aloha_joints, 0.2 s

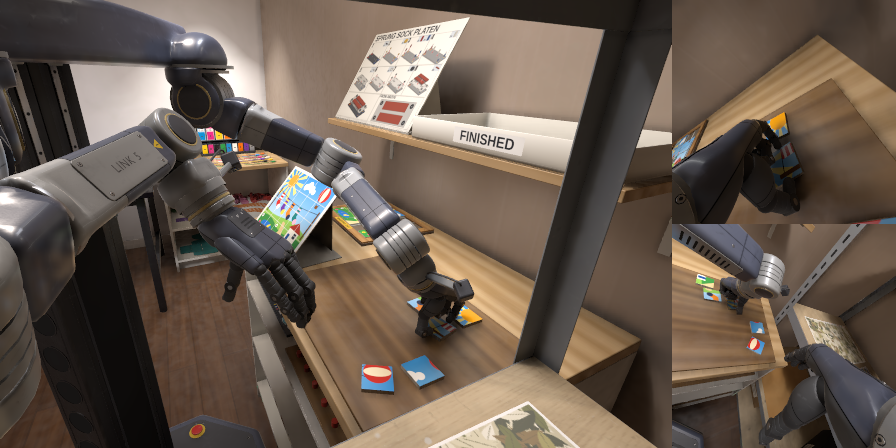R joints 32 77 -96 136 40 -103 98, 343 -81 174, 0 0 -100, 100 0 0, 96, tips 15 -12 123, 21 106 124, 4 106 125, -13 107 122, -28 104 102. L joints 14 64 -93 62 32 -86 109, 592 135 10, 0 0 -100, -62 -79 0, 29, tips 16 -17 108, 16 -77 109, 6 -44 72, -10 -40 64, -21 -39 58. Torso joints 625. Base. Camera 535 -444 458, -23 89 -39, 97 26 1
[0.243, 1.116, -1.615, 1.075, 0.550, -1.505, 1.898, 0.30, 0.016, -0.017, 0.108, 0.016, -0.077, 0.109, 0.006, -0.044, 0.072, -0.010, -0.040, 0.064, -0.021, -0.039, 0.058, 0.552, 1.346, -1.669, 2.370, 0.702, -1.793, 1.713, 1.00, 0.015, -0.012, 0.123, 0.021, 0.106, 0.124, 0.004, 0.106, 0.125, -0.013, 0.107, 0.122, -0.028, 0.104, 0.102, 0.625, 0.000, 0.000, 0.000]

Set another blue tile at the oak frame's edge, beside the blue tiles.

[0.249, 1.123, -1.609, 1.087, 0.553, -1.517, 1.893, 0.14, 0.016, -0.021, 0.106, 0.017, -0.073, 0.107, 0.006, -0.044, 0.069, -0.010, -0.040, 0.061, -0.020, -0.040, 0.056, 0.552, 1.346, -1.669, 2.370, 0.702, -1.793, 1.713, 1.00, 0.015, -0.012, 0.123, 0.021, 0.106, 0.124, 0.004, 0.106, 0.125, -0.013, 0.107, 0.122, -0.028, 0.104, 0.102, 0.625, 0.000, 0.000, 0.000]
